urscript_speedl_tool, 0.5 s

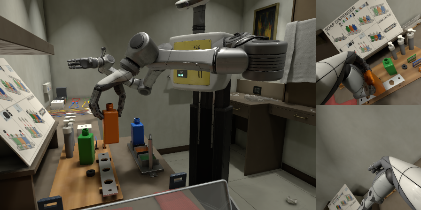R -445 -15 1213, -1 3 -100, -100 9 1, 104, tips 9 -10 133, 25 112 135, 7 113 135, -11 113 131. L -157 156 649, -2 100 4, 94 1 34, 40, tips 14 -22 134, 25 -78 135, 6 -79 135, -11 -79 132. Base. Camera 361, 0 20 98, 100 1 0

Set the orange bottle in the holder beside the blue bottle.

speedl(in_tool([0.000, 0.000, 0.000, 0.00, 0.00, 0.00]), a=5) # right
rq_move(0) # right
set_thumb([0.000, 0.000, 0.000]) # right
set_index([0.000, 0.000, 0.000]) # right
set_middle([0.000, 0.000, 0.000]) # right
set_ring([0.000, 0.000, 0.000]) # right
speedl(in_tool([0.116, 0.184, 0.048, 0.00, 0.00, 0.02]), a=5) # left
rq_move(194) # left
set_thumb([0.000, -0.002, 0.000]) # left
set_index([0.000, 0.000, 0.000]) # left
set_middle([0.000, 0.000, 0.000]) # left
set_ring([0.000, 0.000, 0.000]) # left
set_base([0.000, 0.000, 0.000])
